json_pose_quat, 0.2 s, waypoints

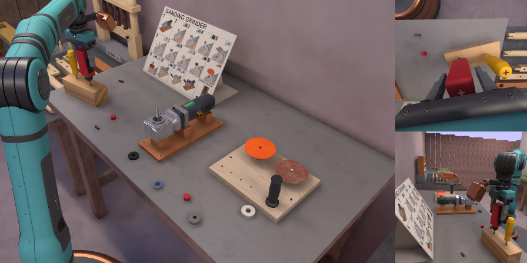R 166 732 178, 1 0 -100, -69 73 -1, 66. Base. Camera 341 -538 810, 16 76 -63, 98 -20 0
{"arm": {"position": [0.166, 0.732, 0.178], "rotation": [0.005, -0.369, 0.929, -0.001], "gripper": 0.066}, "base": [0.000, 0.000, 0.000]}

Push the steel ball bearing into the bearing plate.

{"arm": {"position": [0.166, 0.731, 0.235], "rotation": [0.005, -0.372, 0.928, 0.002]}, "base": [-0.001, 0.000, 0.000]}
